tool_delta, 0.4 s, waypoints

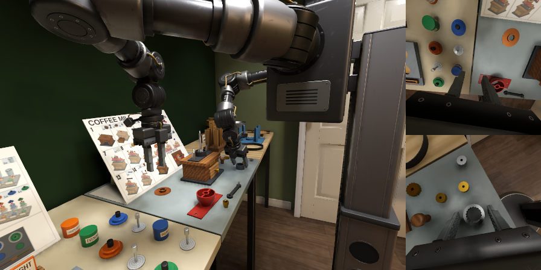R 183 349 934, 29 89 35, 76 0 -65, 62. L -152 195 542, 0 100 0, 54 0 84, 39. Base. Camera 1227, -1 19 98, 100 4 0

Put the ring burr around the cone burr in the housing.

R499501500500500500474 L500500500 B500500500
